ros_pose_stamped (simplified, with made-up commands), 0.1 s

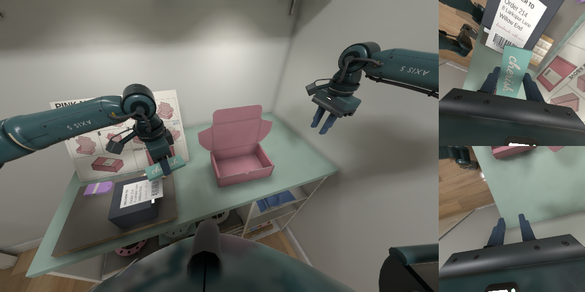R 499 -374 201, 0 0 -100, 98 19 0, 30. L 416 147 142, 0 1 -100, 87 50 0, 49. Base. Camera 112 -5 494, 73 -5 -68, -7 -100 0
right_pose: {position: {x: 0.4989, y: -0.3736, z: 0.2014}, orientation: {x: 0.635, y: 0.772, z: -0.001, w: 0.001}}
right_gripper: {position: 0.0297}
left_pose: {position: {x: 0.4160, y: 0.1467, z: 0.1424}, orientation: {x: -0.501, y: -0.865, z: -0.004, w: 0.003}}
left_gripper: {position: 0.0494}
base: {forward: 0.0000, left: 0.0000, turn_left: 0.000}

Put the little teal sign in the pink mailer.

right_pose: {position: {x: 0.4988, y: -0.3738, z: 0.2013}, orientation: {x: 0.635, y: 0.772, z: -0.001, w: 0.000}}
left_pose: {position: {x: 0.4339, y: 0.0939, z: 0.1402}, orientation: {x: -0.556, y: -0.831, z: -0.004, w: 0.003}}
left_gripper: {position: 0.0468}
base: {forward: -0.0001, left: -0.0001, turn_left: 0.000}
